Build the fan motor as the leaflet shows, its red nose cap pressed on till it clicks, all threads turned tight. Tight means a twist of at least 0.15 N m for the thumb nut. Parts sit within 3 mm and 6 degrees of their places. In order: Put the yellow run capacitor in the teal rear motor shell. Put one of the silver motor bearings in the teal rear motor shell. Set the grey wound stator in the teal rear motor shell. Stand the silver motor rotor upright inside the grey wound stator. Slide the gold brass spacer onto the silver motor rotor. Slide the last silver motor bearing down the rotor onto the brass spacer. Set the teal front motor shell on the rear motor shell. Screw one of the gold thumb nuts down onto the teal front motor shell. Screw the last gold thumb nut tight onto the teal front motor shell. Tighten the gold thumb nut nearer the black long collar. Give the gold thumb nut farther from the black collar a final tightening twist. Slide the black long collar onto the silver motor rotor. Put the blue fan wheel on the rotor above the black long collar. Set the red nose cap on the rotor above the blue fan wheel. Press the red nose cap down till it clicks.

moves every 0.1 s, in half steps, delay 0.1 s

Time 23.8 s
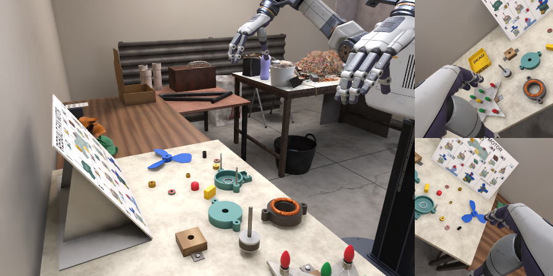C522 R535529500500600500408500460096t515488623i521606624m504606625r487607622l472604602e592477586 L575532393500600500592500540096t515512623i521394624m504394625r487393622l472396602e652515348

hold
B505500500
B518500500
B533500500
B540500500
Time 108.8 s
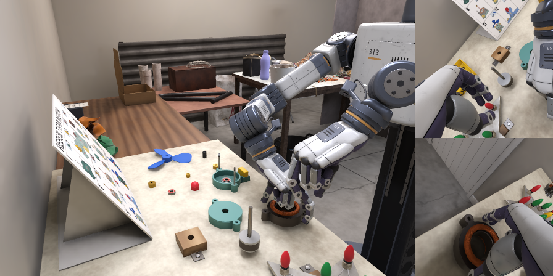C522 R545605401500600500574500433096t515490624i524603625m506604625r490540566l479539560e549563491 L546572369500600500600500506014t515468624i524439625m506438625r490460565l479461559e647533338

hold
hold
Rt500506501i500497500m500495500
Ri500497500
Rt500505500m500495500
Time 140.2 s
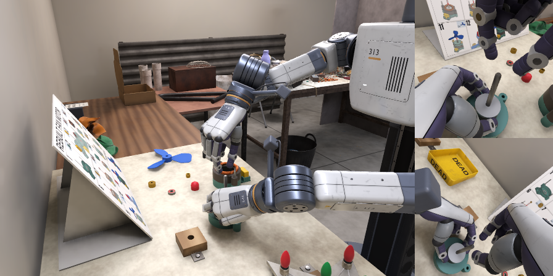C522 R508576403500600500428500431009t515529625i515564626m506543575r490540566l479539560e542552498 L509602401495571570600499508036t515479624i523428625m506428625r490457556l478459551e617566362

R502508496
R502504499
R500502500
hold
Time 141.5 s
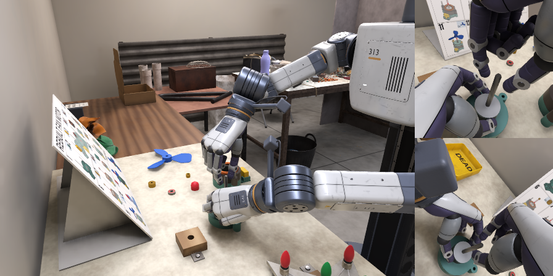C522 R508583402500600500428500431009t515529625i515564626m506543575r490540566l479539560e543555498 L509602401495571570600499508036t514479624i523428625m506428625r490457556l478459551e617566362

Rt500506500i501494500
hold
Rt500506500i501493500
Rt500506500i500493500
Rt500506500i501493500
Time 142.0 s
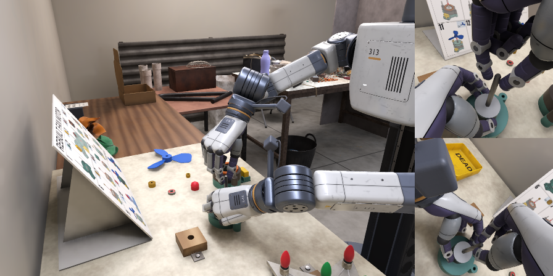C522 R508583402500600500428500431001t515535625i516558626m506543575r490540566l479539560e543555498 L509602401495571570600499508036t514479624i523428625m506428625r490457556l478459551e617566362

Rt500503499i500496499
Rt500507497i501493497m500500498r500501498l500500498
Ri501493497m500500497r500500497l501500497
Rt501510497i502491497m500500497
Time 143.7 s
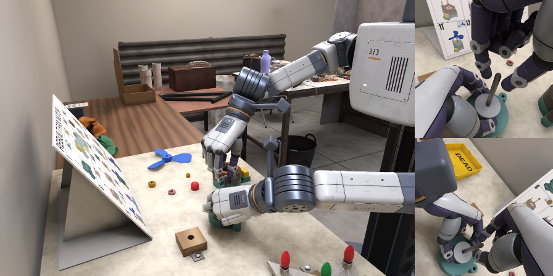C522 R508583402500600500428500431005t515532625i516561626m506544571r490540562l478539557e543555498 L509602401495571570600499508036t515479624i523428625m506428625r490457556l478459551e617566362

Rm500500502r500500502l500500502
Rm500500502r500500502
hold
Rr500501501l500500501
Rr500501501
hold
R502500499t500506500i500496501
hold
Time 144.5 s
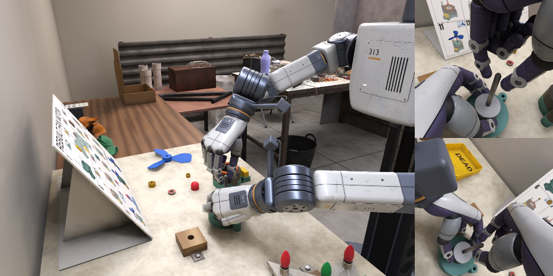C522 R508583402500600500428500431005t515533625i516561625m506544574r490540566l478539560e543555498 L509602401495571570600499508036t515479624i523428625m506428625r490457556l478459551e617566362

Rt500506500i500494500
Rt500501499i501492499
Rt500504498i501494498 L501500502
Rt501509497i501492497m500500497r500500497l501501498
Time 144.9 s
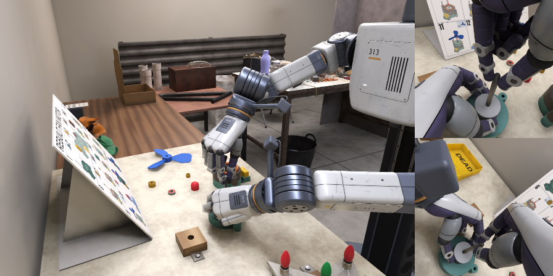C522 R508583402500600500428500431000t515536625i516556626m506544574r490540566l478539560e543555498 L509602401495571570600499508036t515479624i523428625m506428625r490457556l478459551e617566362

Ri501494497
Ri501494498m500500497r500500497l501500497
Rt501508498i501493498m500500497r500500497l500500498
Rm500500497l500500498
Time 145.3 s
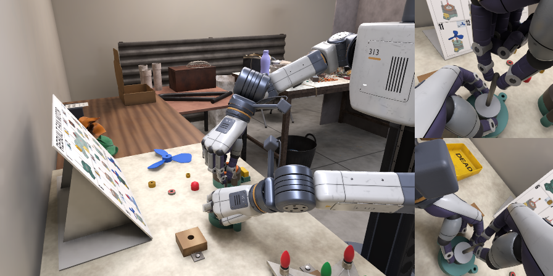C522 R508583402500600500428500431000t515537624i516556626m506544571r491540563l479540557e543555498 L509602401495571570600499508036t515479624i523428625m506428625r490457556l478459551e617566362

Rm500500497r499500497l500500498
Lt502473492i498514496m500513496
Rm500500497r500501498l500501498 Lt501491498i499505499m500505499
Lt500501500i500499500m500499500
Lt500503500i500497500m500497500
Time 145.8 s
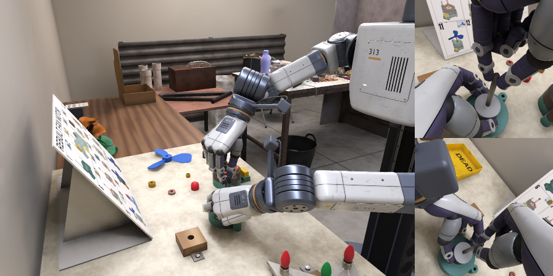C522 R508583402500600500428500431000t515537625i516556626m506544567r490540559l479540554e543555498 L509602401495571570600499508037t515479624i523428625m506427625r490457556l478459551e617566362

Lt500504500i500495500m500495500
Lt500507500i500492500m500492500r500502503l500500503
Lt500505500i501496500m500492500r500501503l500501503
Lt500502500r500502506l501502506
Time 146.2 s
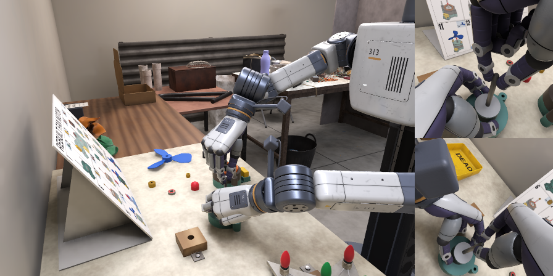C522 R508583402500600500428500431000t515537625i516556626m506544565r490541559l478541553e543555498 L509602402495571570600499508047t515484624i523422625m506422625r490457557l478459551e617566362

Lm500497500r500500504l500501504
Lr500500504
Lr500500502l500500502
Lm500501500r500500502
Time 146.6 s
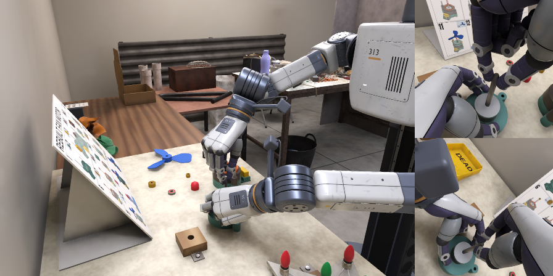C522 R508583402500600500428500431000t515537625i516556626m506544565r490541559l478541553e543555498 L509602401495571570600499508053t515486624i524420625m506417625r490459563l478460557e617566362

hold
Lr500501501l501500501
R501494502 Lm500502500r500501501
R501490502 Lr500501501
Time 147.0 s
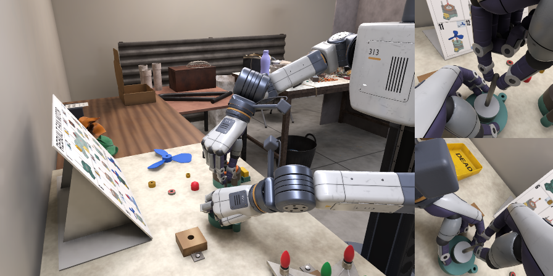C522 R508583402500600500428500431000t515537625i516556626m506544565r490541559l478541553e543556498 L509602401495571570600499508052t515486624i524420625m506417625r490459565l479460559e617566362

R500488500 Lm500502500
R500490500
R502492499
R502494499 Lm500501500
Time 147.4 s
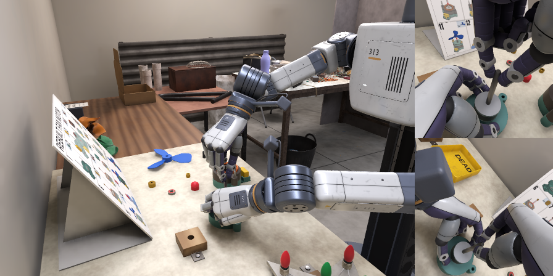C522 R508581402500600500428500431000t515537625i516556626m506544565r490541559l478541553e543555498 L509602401495571570600499508052t515486624i524420625m506419625r490460566l479460559e617566362

hold
hold
R501486502
R501470502
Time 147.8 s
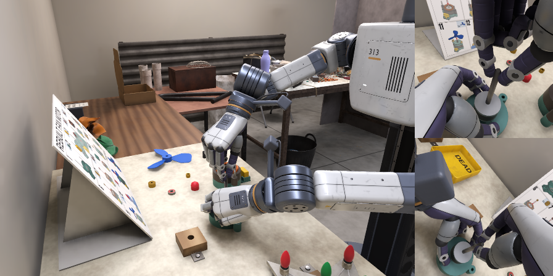C522 R509580402500600500428500431000t515537625i516556626m506544565r490541559l478541553e543554498 L509602401495571570600498508051t515486624i524420625m507420625r490460566l479460559e617566362

R500454503
R501446504
R503446521e486474515
R504454541e483482533 Lm500499500
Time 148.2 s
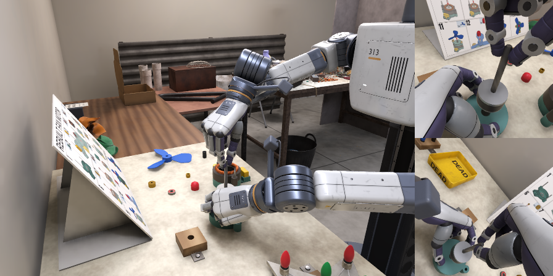C522 R509571403500600500428499431000t515537625i516556626m506544565r490541559l478541553e542551497 L509602401495571570600499508051t515486624i524420625m507420625r490460566l479460559e617566362

R503474561e485500553
R505490573e488512566
R506498577 Lm500501500
R507498576
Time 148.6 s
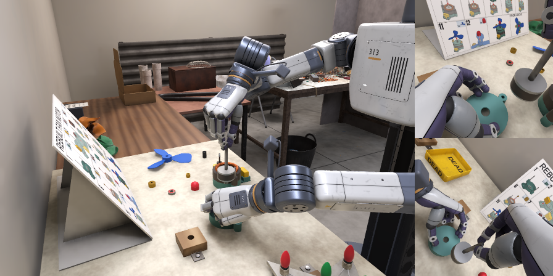C522 R510567416499600500428499431000t515537625i516556626m506544565r490541559l478541553e539550508 L509602401495571570600498508051t515486624i524420625m507419625r490460566l479460559e617566362

R508500577
R507498576
R506498574
R506500571
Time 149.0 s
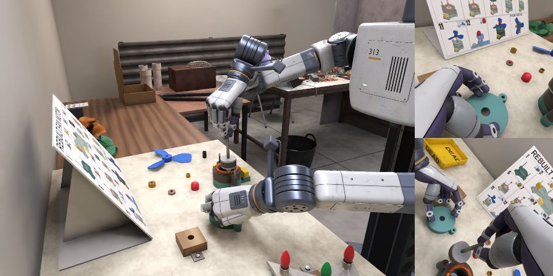C522 R511567432499600499428499431000t515537625i516556626m506544565r490541559l478541553e538554523 L509602401495571570600498508051t515486624i524420625m507420625r490460566l479460559e617566362

R506504559
R502508543
R501518526
R502528511
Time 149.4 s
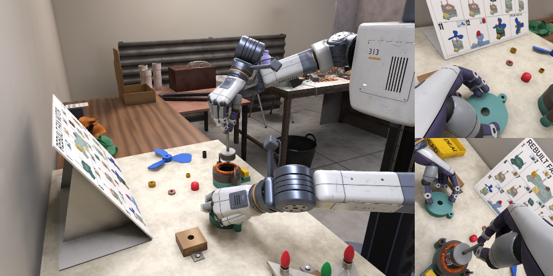C522 R512568444499600500428499431000t515537625i516556626m506544565r490541559l478541553e540556535 L509602402495571570600498508051t515486624i524420625m507420625r490460566l479460559e617566362

R501532502
R500526500 L500500500
R500514500
hold
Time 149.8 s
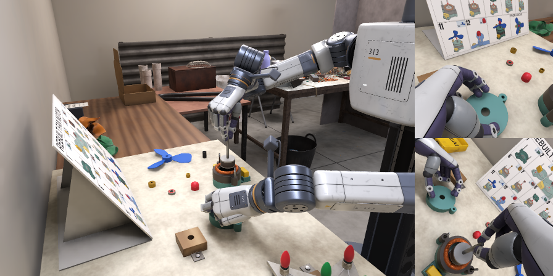C522 R512575445500600500428500431000t515537625i516556626m506544565r490541559l478541553e541559537 L509602401495571570600498508051t515486624i524420625m507420625r490460566l479460559e617566362

R500498500
hold
hold
hold
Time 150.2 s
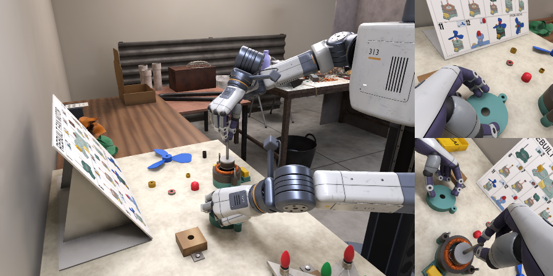C522 R512575445500600500428500431000t515537625i516556626m506544565r490541559l478541553e541559538 L509602401495571570600499508051t515486624i524420625m507420625r490460566l479460559e617566362

hold
R500498500 Lm499500500
R497498500500500503500
hold
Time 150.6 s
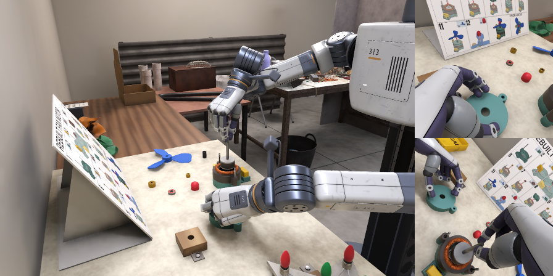C522 R512575445500600500428499431000t515537625i516556626m506544565r490541559l478541553e541559538 L509602401495571570600499508051t515486624i524420625m506421625r490460566l479460559e617566362

R500500500500500503500
hold
R500500500498500501500
hold
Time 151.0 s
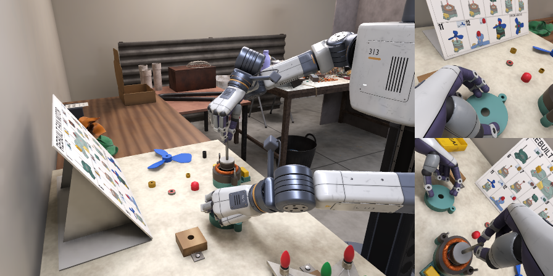C522 R512575445498600500428498431000t515537625i516556626m506544565r490541559l478541553e542559538 L509602402495571570600499508051t515486624i524420625m506421625r490460566l479460559e617566362

hold
hold
Lm500500501
R500498497
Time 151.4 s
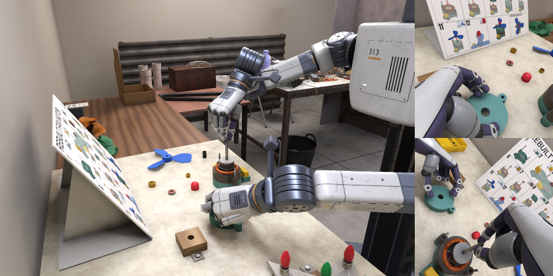C522 R512575445497600499428497431000t515537625i516556626m506544565r490541559l478541553e542560538 L509602401495571570600499508051t515486624i524420625m506421625r490460566l479460559e617566362

R500502497 Lt500499500m501500500
R500506497
R500508500
R500508500
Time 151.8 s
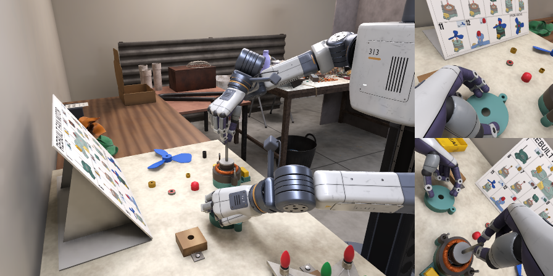C522 R512576444497600499428497431000t515537625i516556626m506544565r490541559l478541553e542560538 L509602401495571570600499508050t515486624i524420625m507421625r490460566l479460559e617566362

R501508502e501498507
R500508500 Lm499500500
R500508500
R502510499
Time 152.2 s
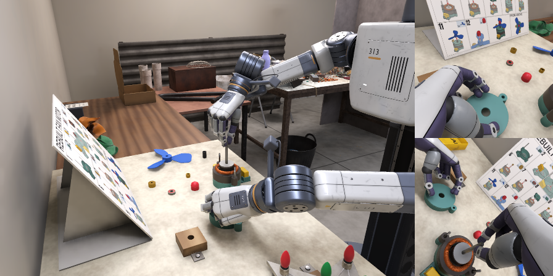C522 R511578444497600499428498431000t515537625i516556626m506544565r490541559l478541553e542560539 L509602402495571570600498508050t515486624i524420625m507421625r490460566l479460559e617566362

R500508500
R500508500
R500508500 Lm500499500
R500508500
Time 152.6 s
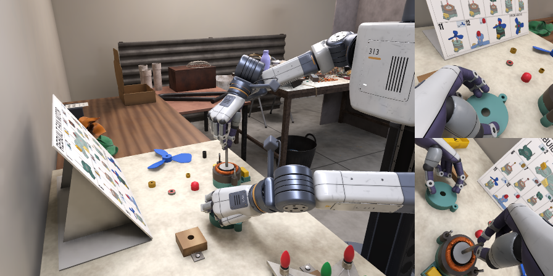C522 R512581444498600499428498431000t515537625i516556626m506544565r490541559l478541553e543561539 L509602402495571570600499508050t515486624i524420625m506421625r490460566l479460559e617566363

R500508500
R500510500
R500508500
hold
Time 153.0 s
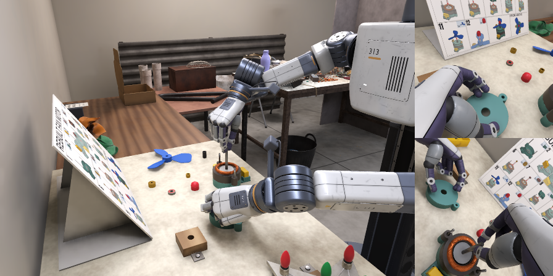C522 R511583444497600499428497431000t515537625i516556626m506544565r490541559l478541553e543562539 L509602401495571570600499508050t515486624i524420625m506420625r490460566l479460559e617566362

hold
R500502500t501504499i501496499 L501478502
R500498500t500499500i500499500 L504456502499500498500
R501480502t500498500i500502500 L515444508489500499500
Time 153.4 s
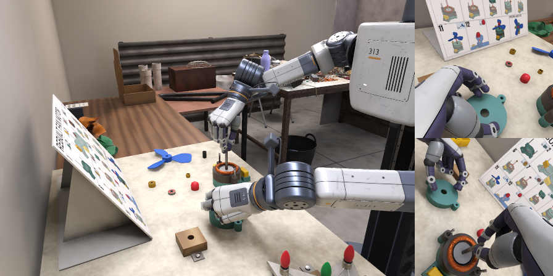C522 R511583444497600499428497431000t515537625i516556626m506544565r490541559l478541553e543562539 L509599402495571570600498508050t515486624i524420625m506420625r490460566l479460559e617566362

R495464504t500499500i500501500 L529444515477500498500
R469474510497502497500t500498500i500503500 L542448522472502498500
R442504521493506492500t500493500i499509500m500500502r500500502l500500501 L548452525469502498500
R423532527492506491500t500492499i499510499m500500505r500498503 L548456528466502497500
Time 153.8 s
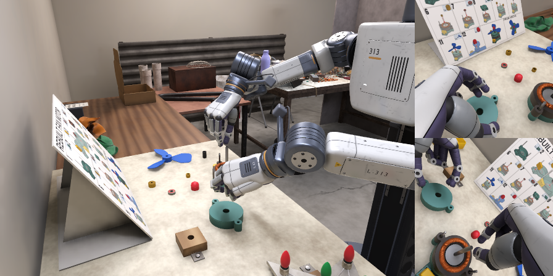C522 R507578446499600498427498432002t515534625i516558626m506544565r490541559l478541553e542560539 L516588404496582557600499508050t515486624i524420625m506420625r490460566l479460559e620558356

R420548529492506491500i499507499r500498503l500500502 L546456529465502499500
R420554529493506492500t500497500m500500505r500499503 L548456528465500499500
R424556528493508492500m500499503l500500502 L549456526466500497500
R436560524492506494500m500500502r500500502 L549456526466502497500e486452493
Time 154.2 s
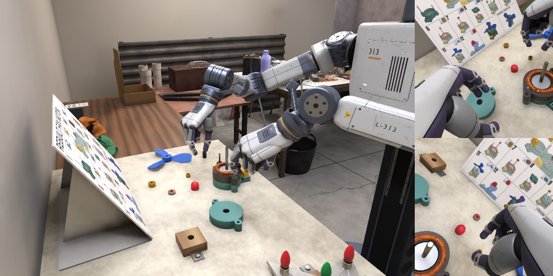C522 R491589452506600492424499435013t515527624i515567625m507544572r491539563l478541556e544562542 L526579410497594534600500508050t515486624i524420625m506420625r490460566l479460559e622549351

R451568516493504495500i500499500m500500502r500500502l500500502 L549458526465502496500
R471566509r500501503l501499503 L546460526465502496500
R487552503 L543466526468502496500
R498530501l500499501 L534490521476502497500
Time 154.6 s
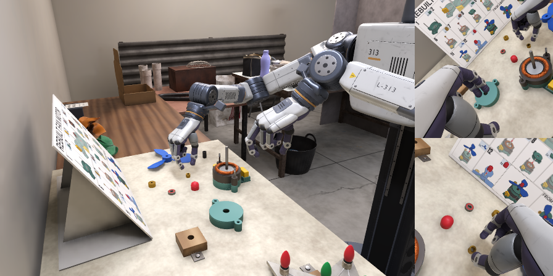C522 R482602455509599489422500437013t515527625i515566625m507543574r491540566l479540559e545566541 L537570414499600509600501507050t515486624i524420625m506420625r490460566l479460559e618540350

R500510500l500499501 L522514513486502499500
Re497494503 L510516505
L504508502499500498500
hold
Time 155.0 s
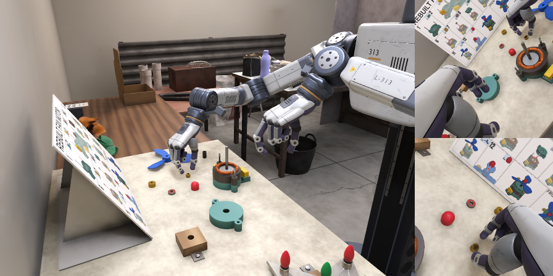C522 R482605455508599489422499437013t515527625i515566625m507543574r491540566l479539560e546567541 L541571416499600500600501506050t515486624i524420625m506420625r490460566l479460559e616538352

hold
R502508499
R505518496
R505522496
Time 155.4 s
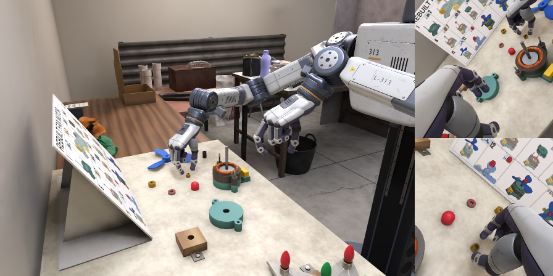C522 R482606455508599489422499437013t515527625i515566625m507543574r491540566l479539560e546567541 L541572416500600500600500507050t515486624i524420625m506420625r490460566l479460559e616538352

R502518499
R500510500
R500504500
Rt500506500i500496500
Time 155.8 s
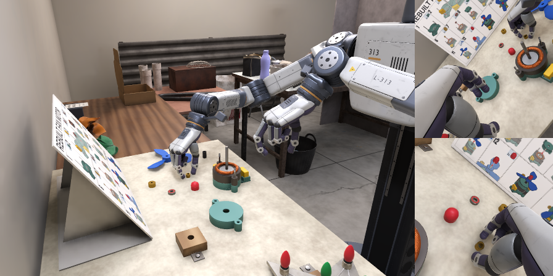C522 R482609454508599489422499437013t515527625i515566625m507543574r491540566l479539560e547568541 L541572416500600500600500507050t515486624i524420625m506420625r490460566l479460559e616538352

hold
Rt500506500i500495500
Rt500506500i500495500
Rt500506499i500495500
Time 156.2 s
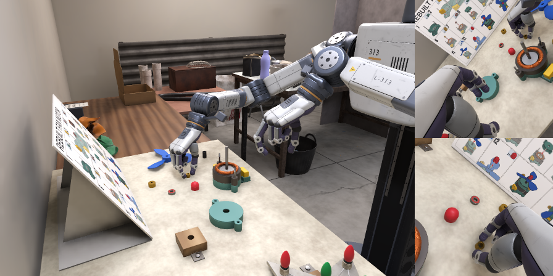C522 R482609454508599489422499437006t515531625i515562625m507543574r491540566l479539560e547568541 L541572416500600500600500507050t515486624i524420625m506420625r490460566l479460559e616538352

Rt500507499i501495500
Rt500503499i500498499
Rt501507498i501494498m500500499r500500498l500501498
Rt501509497i501493497m500500497r500500497l501500497
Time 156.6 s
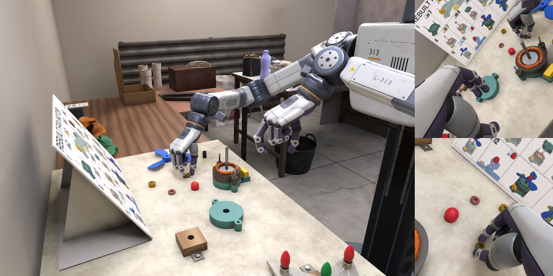C522 R482609454508599489422499437002t515534625i516559626m507543574r491540566l479539560e547568541 L541572416500600500600500507050t515486624i524420625m506420625r490460566l479460559e616538352

Ri501493498l501500497
Rm500500497r499500497l501500497
Ri501493498m500500497r499500497
Rt501507498m500500497r500500497l500500498
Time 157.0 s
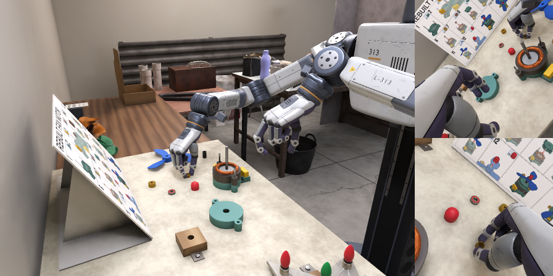C522 R482609454508599489422499437001t515535624i516559625m507544570r490540562l479539556e547568541 L541572416500600500600500507050t515486624i524420625m506420625r490460566l479460559e616538352

R500496500m500500497r500500497l500500498
R504474499
R512446495t501506499i501493498m500500497r500501498l500501499
R533426490t501504499i501495498m500500498
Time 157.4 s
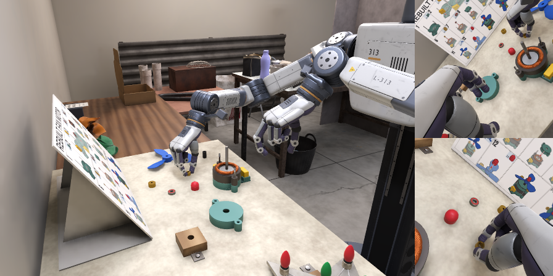C522 R483605454508599489422499437001t515535624i516559625m507544567r490540559l479539554e546568541 L541572416500600500600500507050t515486624i524420625m506420625r490460566l479460559e616538352

R558418484498500501500i501495499m499500500r500501500
R572416483i501496499r500501501l500500501
R575418480498500501500m500500502
R575418480498500501500t500506498i500495498
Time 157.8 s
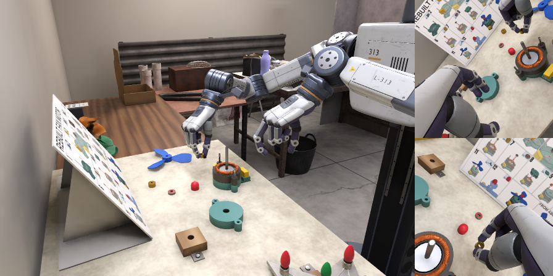C522 R495588451507599488422498437002t515535624i516559626m506544567r490541559l478540554e545564544 L541572416500600500600500507050t515486624i524420625m506420625r490460566l479460559e616538352

R572426480498500501500t501506498i501494498
R559458483t501507498i501493498m500500499
R541494489i501492498m500500498r499500499l500501499e500498500
R519508494499500498500m500501498r499501498
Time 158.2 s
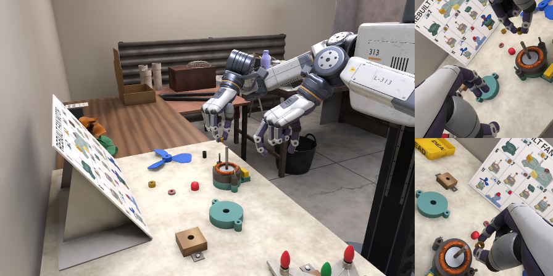C522 R509576447506599487422496438001t515535624i516559625m507544567r490542560l478540554e544562543 L541572416500600500600500507050t515486624i524420625m506420625r490460566l479460559e616538352

Rt501505499i500495498
Rm500500501r500500501
Rt501505499i501496499l501499501
R502500499m500499502
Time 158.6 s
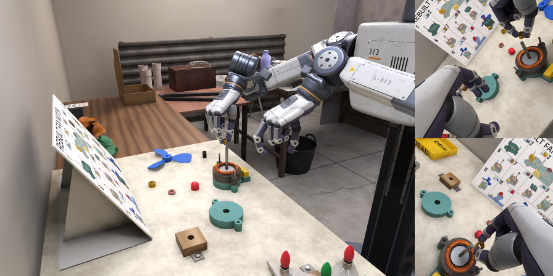C522 R510577446506599486422496438002t515534625i516559625m507544566r490542559l478541553e544562544 L541572416500600500600500507050t515486624i524420625m506420625r490460566l479460559e616538352

R503502497
R505504496500500503500
R505506493
R506506492500500503500
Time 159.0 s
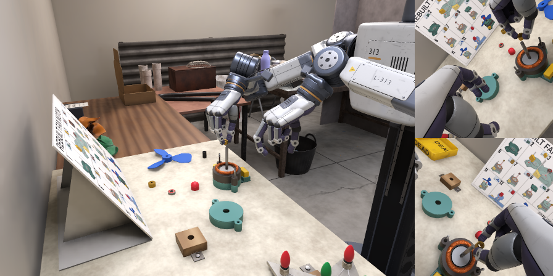C522 R511577446505599486422495438002t515535624i516559626m507544568r490542560l479540554e544562543 L541572416500600500600500507050t515486624i524420625m506420625r490460566l479460559e616538352

R505506493500500503500
R505506496
R502508499
R500510500
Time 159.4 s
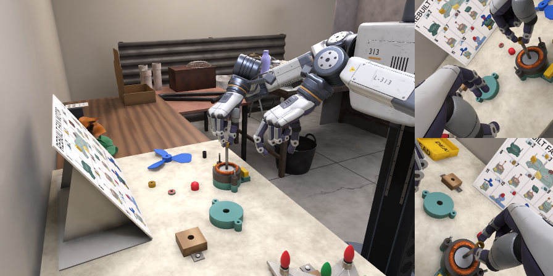C522 R512579445504599486422494438002t515535624i516559626m507544568r490542560l479540554e545563543 L541572416500600500600500507050t515486624i524420625m506420625r490460566l479460559e616538352

R500510500
R500508500
hold
hold
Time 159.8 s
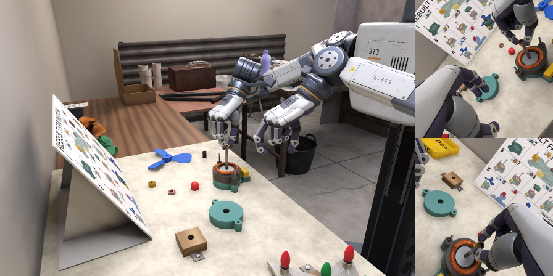C522 R512581445504599486422494438002t515535624i516559626m507544568r490542560l479540554e545564543 L541572416500600500600500507050t515486624i524420625m506420625r490460566l479460559e616538352

hold
R500518500
R500536500
R500546500
R497546500
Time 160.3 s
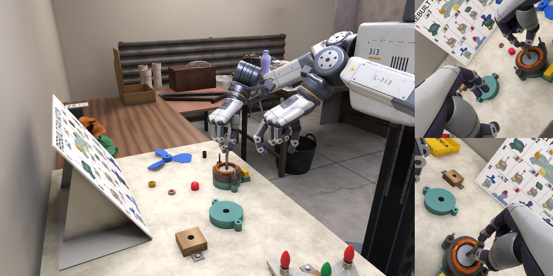C522 R512584445504599486422494438002t515535624i516559626m507544568r490542560l479540554e546566544 L541572416500600500600500507050t515486624i524420625m506420625r490460566l479460559e616538352

R500550500
R500546500
R500536500
R500522500
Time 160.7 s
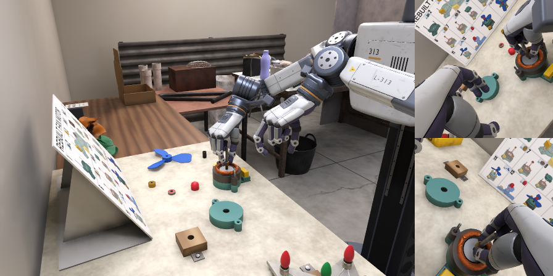C522 R512594445504599486422494438002t515535624i516559626m507544568r490542560l479540554e549570545 L541572416500600500600500507050t515486624i524420625m506420625r490460566l479460559e616538352

R500512500
hold
hold
hold
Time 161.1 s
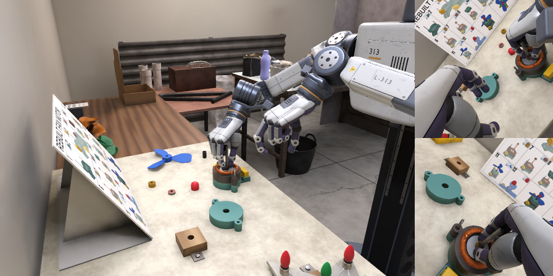C522 R512597445503599486422494438001t515535624i516559626m507544568r490542560l479540554e550571545 L541572416500600500600500507050t515486624i524420625m506420625r490460566l479460559e616538352

R499502498t502505499i500494498
hold
hold
R500502500
